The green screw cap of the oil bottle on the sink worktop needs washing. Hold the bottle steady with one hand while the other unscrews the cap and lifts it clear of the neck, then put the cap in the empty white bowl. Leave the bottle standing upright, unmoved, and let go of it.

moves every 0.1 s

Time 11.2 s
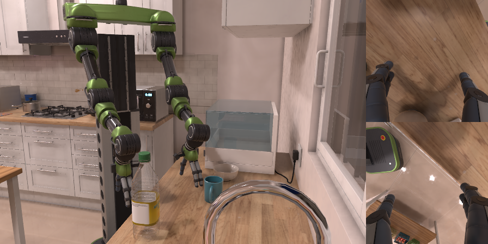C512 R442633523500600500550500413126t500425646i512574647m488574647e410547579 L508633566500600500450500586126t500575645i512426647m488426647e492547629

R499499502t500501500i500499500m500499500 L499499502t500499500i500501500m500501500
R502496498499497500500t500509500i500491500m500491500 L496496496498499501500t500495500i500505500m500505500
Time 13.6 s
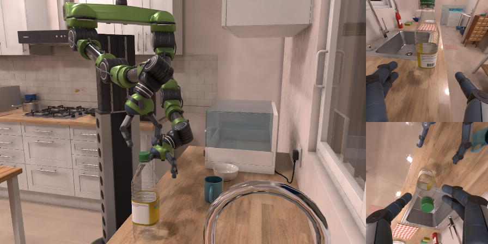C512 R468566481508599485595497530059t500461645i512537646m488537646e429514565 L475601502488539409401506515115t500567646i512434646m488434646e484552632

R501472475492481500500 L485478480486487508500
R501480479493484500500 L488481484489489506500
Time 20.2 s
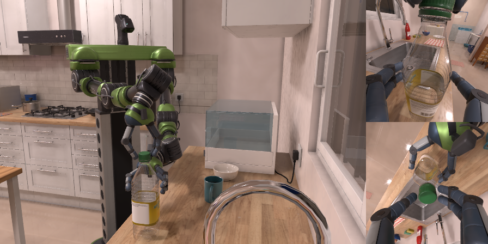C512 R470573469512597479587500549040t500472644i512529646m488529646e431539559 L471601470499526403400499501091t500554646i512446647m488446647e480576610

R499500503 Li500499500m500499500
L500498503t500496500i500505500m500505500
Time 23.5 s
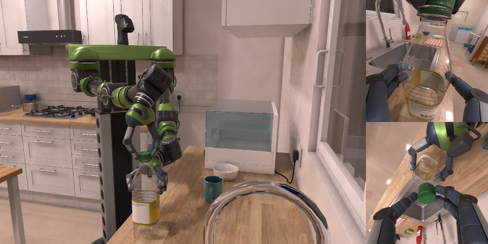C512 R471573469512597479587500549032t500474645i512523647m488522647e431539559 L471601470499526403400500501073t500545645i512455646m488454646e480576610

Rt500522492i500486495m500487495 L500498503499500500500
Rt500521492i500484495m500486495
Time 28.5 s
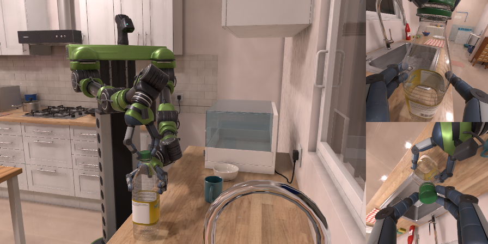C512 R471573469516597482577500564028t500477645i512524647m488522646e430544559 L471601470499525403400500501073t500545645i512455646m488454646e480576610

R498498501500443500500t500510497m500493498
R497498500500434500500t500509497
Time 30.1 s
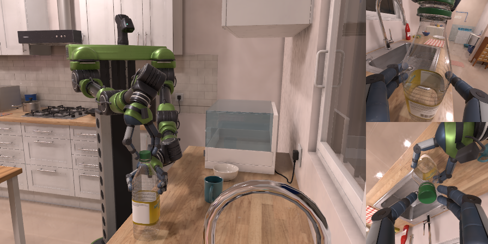C512 R471572469516597481580499560037t500473645i512527647m488526646e429546559 L471601470499525403400500501073t500545645i512455646m488454646e480576610

R499498503499522502500i500495500m500496500
Rt500504500i500495500m500496500
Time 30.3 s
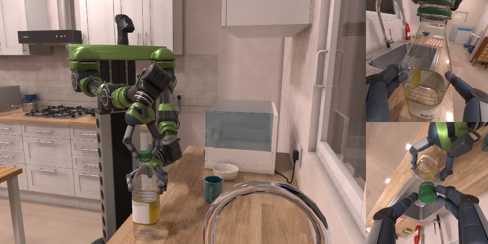C512 R471572469512597479587500550033t500474645i512525647m488524646e431540559 L471601470499525403400500501073t500545645i512455646m488454646e480576610

R499498503500500500500i500497499
R499498503500484500500t500512496i500490497m500491498
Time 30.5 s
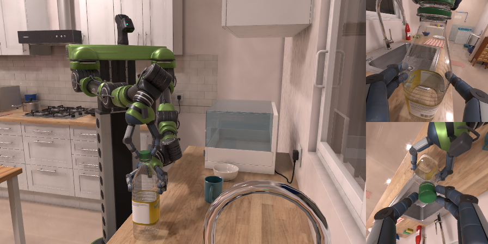C512 R471572469512597479586500551030t500475645i512524647m488522646e431539559 L471601470499525403400500501073t500545645i512455646m488454646e480576610

R498499502500466500500t500519493i500484495m500486496
R497499502500451500500t500516494i500487495m500490496
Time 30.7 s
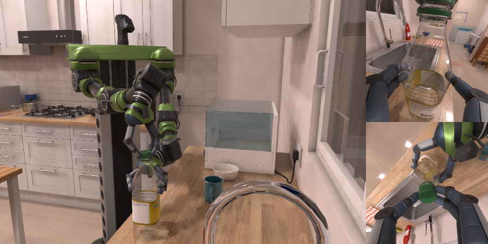C512 R471572469516597483573500568027t500478644i512524647m488521646e430545559 L471601470499525403400500501073t500545645i512455646m488454646e480576610

R497499501500440500500t500511497i500488497m500492498
R497498500499432500500
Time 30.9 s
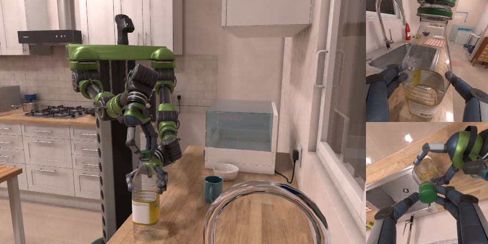C512 R471572470521597490545499589028t500477644i512524646m488521646e426552559 L471601470499525403400500501073t500545645i512455646m488454646e480577610

R498498499499427500500t500512497i500487497
R499498499499431499500t500513496i500486496m500490497
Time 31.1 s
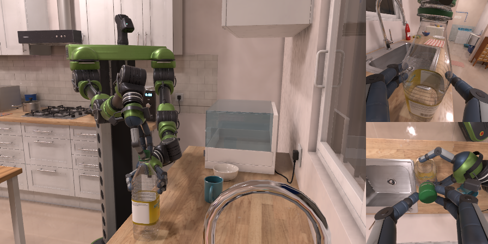C512 R471572470523597500503499600028t500477644i512524647m488521646e422555557 L471601470499525403400500501073t500545645i512455646m488454646e480577610

R499496499499447499500
R500495499499466498500t500512496i500487496m500491497
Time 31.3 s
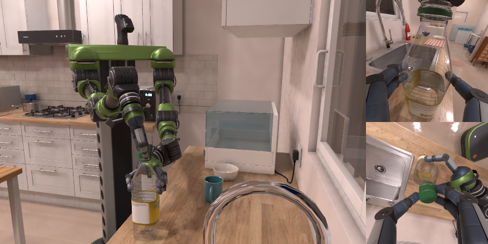C512 R470572469522597507473500596028t500477644i512524647m488521646e418552555 L470601470499525403400500501073t500545645i512455646m488454646e480576610

R500495501
R500496502500493499500
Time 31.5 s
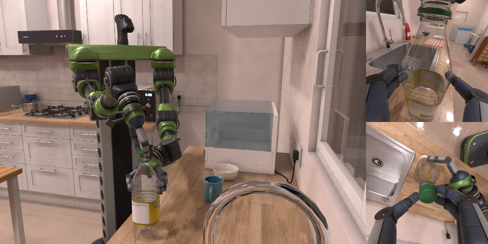C512 R471571469522597508465500594028t500477644i512524647m488521646e417551553 L471601470499525403400500501073t500545645i512455646m488454646e480576610

Rt500511497
Rt500509498i500490497m500494498
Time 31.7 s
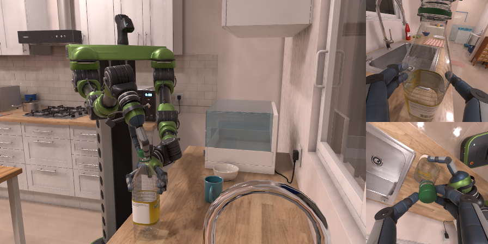C512 R471571469522597509464500593028t500477645i512523647m488521646e417550553 L471601470499525403400500501073t500545645i512455646m488454646e480576610

Rt500507498i500491497m500495498
Ri500492498m500496499
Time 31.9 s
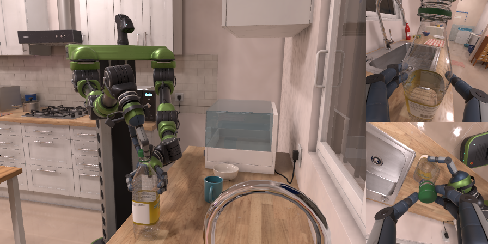C512 R471571469523597509464500593028t500477645i512523647m488521646e417550553 L471601470499525403400500501073t500545645i512455646m488454646e480576610

R499496503
R500492503m500495499
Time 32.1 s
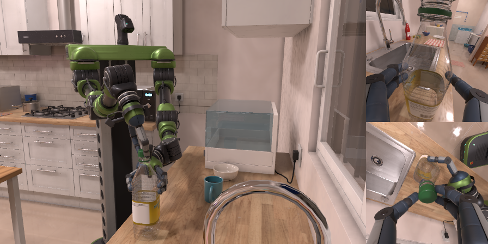C512 R470570469523597509464500593029t500477645i512523647m488521646e417550553 L471601470499526403400500501073t500545645i512455646m488454646e480576610

R501486503
R503482504 Lt500474496i500522497m500522497
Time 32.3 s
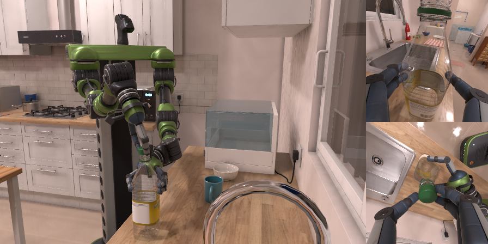C512 R471568469523597509464500593028t500477645i512524647m488521646e417549553 L471601470499526403400500501073t500545645i512455646m488454646e480576610

R509480507 Lt500488499i500510499m500510499
R518479512499500500500 Lt500501500i500499500m500499500
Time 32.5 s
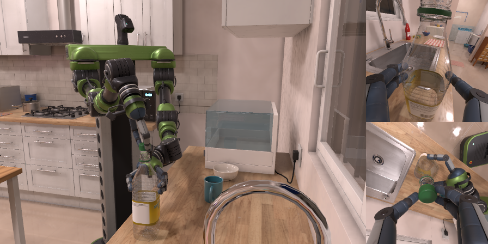C512 R472565470523597509464500593028t500477645i512524647m488521646e418547553 L471601470499525403400500501075t500546645i512454646m488454646e480576610

R530483520499499501500 Lt500502500i500498500m500498500
R540488528498498501500 Lt500503500i500498500m500497500
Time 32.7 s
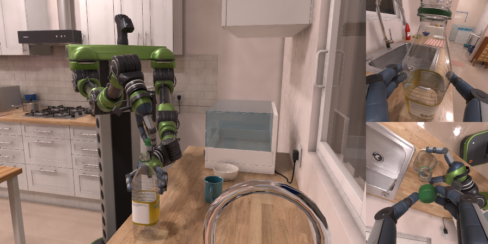C512 R477562473522597508463501593028t500477645i512524647m488521646e420545554 L471601470499525403400500501078t500548645i512453646m488452646e480576610

R546496536 Lt500503500i500497500m500497500
R549503542499498501500 Lt500509500i500491500m500492500
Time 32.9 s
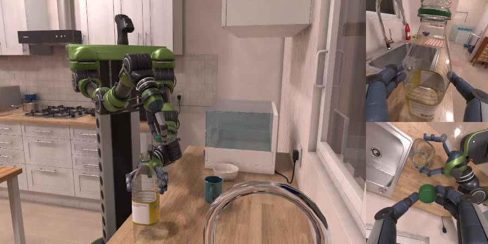C512 R485562478521597507462501593028t500477645i512524647m488521646e425545556 L471601470499525403400500501082t500550645i512451646m488450646e480576610

R549509547500498501500 Lt500516500i500484500m500484500
R547514550500497502500 Lt500516500i500485500
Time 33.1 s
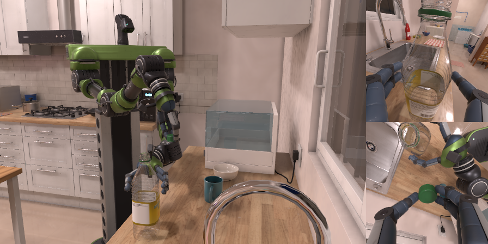C512 R494563486521598508461501592028t500477645i512524647m488521646e430548560 L471601470499525403400500501103t500560645i512441647m488440647e480576610

R544518552 L500497508t500510500m500491500
R541521553501498502500 L500495517
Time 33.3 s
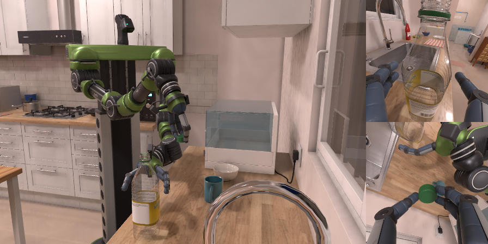C512 R501567494519598508460501591028t500477645i512524647m488521646e434552565 L471601471499526403400500501114t500566645i512435647m488435647e480577610

R539523554501498502500 L500492530
R537525554501498502500 L500489542
